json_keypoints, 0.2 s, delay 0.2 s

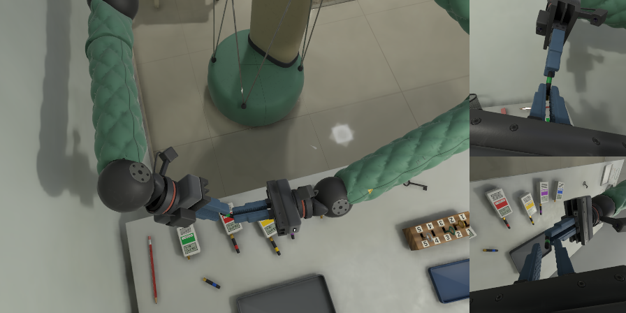R 785 467 258, -38 59 -72, -71 32 63, 22. L 758 499 229, 78 -63 0, -60 -74 -30, 8. Camera 845 559 923, -25 -21 -95, -65 76 0
{"right": {"points": [829.8, 396.1, 344.2, 799.4, 460.0, 245.0, 769.7, 473.2, 271.4]}, "left": {"points": [665.3, 575.2, 229.4, 750.0, 489.2, 224.8, 766.7, 509.7, 233.1]}}

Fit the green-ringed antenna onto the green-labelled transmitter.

{"right": {"points": [824.0, 406.3, 331.9, 793.8, 470.1, 232.7, 764.1, 483.3, 259.0]}, "left": {"points": [665.4, 575.2, 229.3, 752.4, 492.0, 225.9, 764.5, 506.9, 231.9]}}
